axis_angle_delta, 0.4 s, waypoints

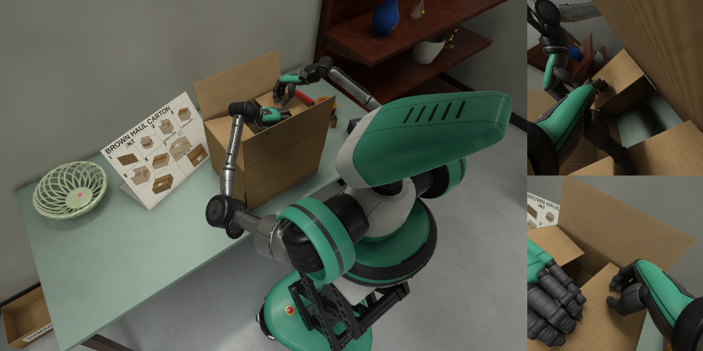R 596 -140 295, 1 35 -94, 96 26 11, 16, tips 15 32 124, 21 62 125, 4 62 125, -13 63 122, -27 65 109. L 498 -35 260, 6 -14 -99, -1 99 -14, 96, tips 16 37 106, 21 -130 107, 4 -130 108, -13 -130 104, -30 -124 84. Base. Camera -162 478 1104, 49 -35 -80, -58 -82 1

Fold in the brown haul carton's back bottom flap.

right position: 0.5 -1.6 6.0; rotation: -0.56 0.30 -0.77 5.5; gripper: 2.6; thumb: 0.1 -0.6 0.0; index: 0.0 0.5 0.0; middle: 0.0 0.5 0.0; ring: 0.0 0.6 0.0; little: 0.0 0.5 0.0
left position: 1.0 0.1 -0.2; rotation: -0.99 0.06 -0.15 0.5; thumb: -0.1 0.0 0.0; index: 0.0 0.0 0.0; middle: 0.0 0.0 0.0; ring: 0.0 0.0 0.0; little: 0.0 -0.1 -0.1
base: 0.0 0.0 0.0
